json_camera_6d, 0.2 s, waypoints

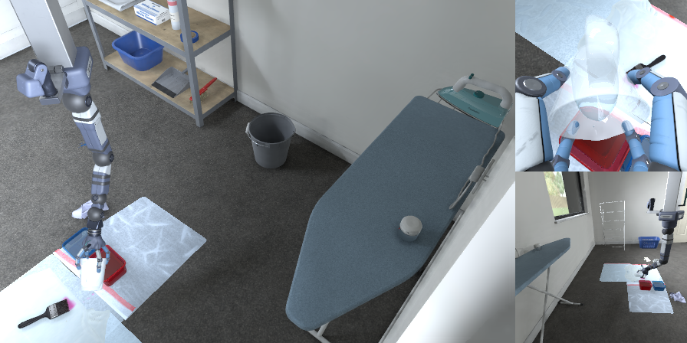R -783 440 1960, -13 97 19, -69 -23 69, 115, tips 0 -69 146, 62 -2 146, 0 62 147, -63 -2 146. Base. Camera 1994, -1 -65 -76
{"arm": {"position": [-0.783, 0.440, 1.960], "rotation": [-0.712, 0.038, -0.701, -0.689, -0.229, 0.687], "gripper": 0.115, "thumb": [0.000, -0.069, 0.146], "index": [0.062, -0.002, 0.146], "middle": [0.000, 0.062, 0.147], "ring": [-0.063, -0.002, 0.146]}, "base": [0.000, 0.000, 0.000]}

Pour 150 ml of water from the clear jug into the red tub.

{"arm": {"position": [-0.783, 0.440, 1.961], "rotation": [-0.712, 0.011, -0.702, -0.689, -0.202, 0.696], "gripper": 0.100, "thumb": [0.001, -0.025, 0.141], "index": [0.006, -0.011, 0.128], "middle": [-0.005, 0.014, 0.136], "ring": [-0.009, -0.002, 0.132]}, "base": [0.000, 0.000, 0.000]}
